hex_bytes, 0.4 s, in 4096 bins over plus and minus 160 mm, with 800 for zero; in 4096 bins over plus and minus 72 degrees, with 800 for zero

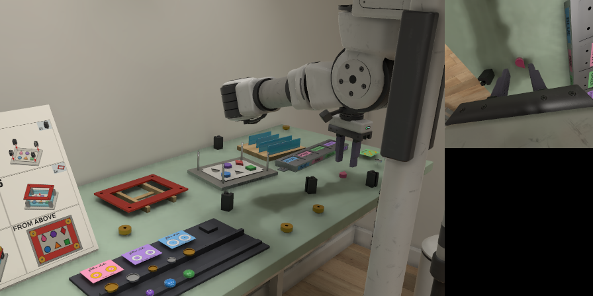R 353 448 1265, 0 100 1, -60 -1 80, 39. Base. Camera 499, 1 32 95, 100 -3 0

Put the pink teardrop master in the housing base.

80A81993A8147FF80EA55800800800
